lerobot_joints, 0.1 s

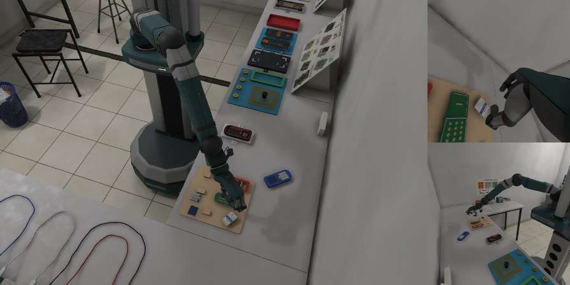R joints -46 67 64 -2 -15, 599 559 859, 29 7 -95, 52 83 22, 23, tips 17 20 107, 16 73 108, 6 43 74. Torso joints 661. Base. Camera 1075 640 1863, -57 -19 -80, -32 95 1
{"j1.pos": -45.6, "j2.pos": 67.2, "j3.pos": 64.1, "j4.pos": -2.2, "j5.pos": -15.0, "grip.pos": 24, "thumb_x.pos": 16.6, "thumb_y.pos": 19.9, "thumb_z.pos": 107.0, "index_x.pos": 16.5, "index_y.pos": 73.0, "index_z.pos": 107.8, "middle_x.pos": 6.3, "middle_y.pos": 43.5, "middle_z.pos": 74.3, "t1.pos": 661.3, "forward.pos": 0.0, "left.pos": 0.0, "turn_left.pos": 0.0}

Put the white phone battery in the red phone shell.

{"j1.pos": -44.7, "j2.pos": 72.6, "j3.pos": 57.5, "j4.pos": -0.3, "j5.pos": -15.4, "grip.pos": 24, "thumb_x.pos": 16.6, "thumb_y.pos": 20.0, "thumb_z.pos": 107.0, "index_x.pos": 16.2, "index_y.pos": 72.9, "index_z.pos": 107.8, "middle_x.pos": 6.3, "middle_y.pos": 43.5, "middle_z.pos": 74.4, "t1.pos": 661.2, "forward.pos": 0.0, "left.pos": 0.0, "turn_left.pos": 0.0}
